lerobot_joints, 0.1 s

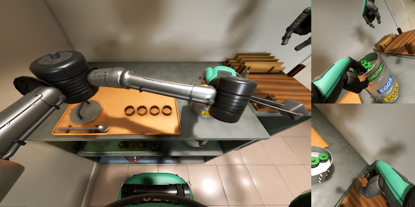R joints 144 80 -112 87 101 -76 -7, 524 -453 1098, -1 0 -100, 97 26 -1, 15, tips 15 26 125, 15 68 126, 6 43 74, -10 40 66, -22 39 60. L joints 95 1 -88 110 24 -86 87, 425 -217 982, 38 -22 -90, -83 35 -43, 15, tips 15 -32 124, 24 -62 126, 6 -61 125, -10 -39 65, -21 -39 59. Torso joints 204. Base. Head 0 42. Camera 157 0 1244, 62 0 -79, 0 -100 0
{"right_j1.pos": 144.4, "right_j2.pos": 79.7, "right_j3.pos": -111.8, "right_j4.pos": 87.2, "right_j5.pos": 101.3, "right_j6.pos": -76.0, "right_j7.pos": -7.4, "right_grip.pos": 15, "right_thumb_x.pos": 14.8, "right_thumb_y.pos": 25.8, "right_thumb_z.pos": 124.7, "right_index_x.pos": 15.3, "right_index_y.pos": 67.9, "right_index_z.pos": 125.8, "right_middle_x.pos": 6.5, "right_middle_y.pos": 43.4, "right_middle_z.pos": 74.0, "right_ring_x.pos": -10.0, "right_ring_y.pos": 39.8, "right_ring_z.pos": 66.1, "right_little_x.pos": -21.7, "right_little_y.pos": 39.1, "right_little_z.pos": 59.5, "left_j1.pos": 95.0, "left_j2.pos": 0.6, "left_j3.pos": -88.1, "left_j4.pos": 110.1, "left_j5.pos": 23.6, "left_j6.pos": -85.9, "left_j7.pos": 87.2, "left_grip.pos": 15, "left_thumb_x.pos": 14.9, "left_thumb_y.pos": -31.9, "left_thumb_z.pos": 124.2, "left_index_x.pos": 23.9, "left_index_y.pos": -61.7, "left_index_z.pos": 125.9, "left_middle_x.pos": 6.5, "left_middle_y.pos": -61.4, "left_middle_z.pos": 125.4, "left_ring_x.pos": -9.7, "left_ring_y.pos": -39.2, "left_ring_z.pos": 64.7, "left_little_x.pos": -21.1, "left_little_y.pos": -38.9, "left_little_z.pos": 59.0, "t1.pos": 203.5, "forward.pos": 0.0, "left.pos": 0.0, "turn_left.pos": 0.0, "pan.pos": 0.0, "tilt.pos": 41.9}

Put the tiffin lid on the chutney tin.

{"right_j1.pos": 144.5, "right_j2.pos": 79.7, "right_j3.pos": -111.7, "right_j4.pos": 87.2, "right_j5.pos": 101.3, "right_j6.pos": -76.1, "right_j7.pos": -7.4, "right_grip.pos": 15, "right_thumb_x.pos": 14.7, "right_thumb_y.pos": 26.5, "right_thumb_z.pos": 124.2, "right_index_x.pos": 15.2, "right_index_y.pos": 67.7, "right_index_z.pos": 125.8, "right_middle_x.pos": 6.4, "right_middle_y.pos": 43.5, "right_middle_z.pos": 74.1, "right_ring_x.pos": -10.2, "right_ring_y.pos": 40.2, "right_ring_z.pos": 65.8, "right_little_x.pos": -21.2, "right_little_y.pos": 39.2, "right_little_z.pos": 59.1, "left_j1.pos": 95.7, "left_j2.pos": 0.5, "left_j3.pos": -87.5, "left_j4.pos": 110.1, "left_j5.pos": 24.3, "left_j6.pos": -86.2, "left_j7.pos": 87.0, "left_grip.pos": 15, "left_thumb_x.pos": 15.0, "left_thumb_y.pos": -31.8, "left_thumb_z.pos": 124.3, "left_index_x.pos": 23.8, "left_index_y.pos": -61.6, "left_index_z.pos": 125.9, "left_middle_x.pos": 6.5, "left_middle_y.pos": -61.3, "left_middle_z.pos": 125.5, "left_ring_x.pos": -9.7, "left_ring_y.pos": -40.2, "left_ring_z.pos": 65.6, "left_little_x.pos": -21.0, "left_little_y.pos": -38.9, "left_little_z.pos": 59.6, "t1.pos": 203.2, "forward.pos": 0.2, "left.pos": 0.0, "turn_left.pos": 0.0, "pan.pos": -0.1, "tilt.pos": 41.9}
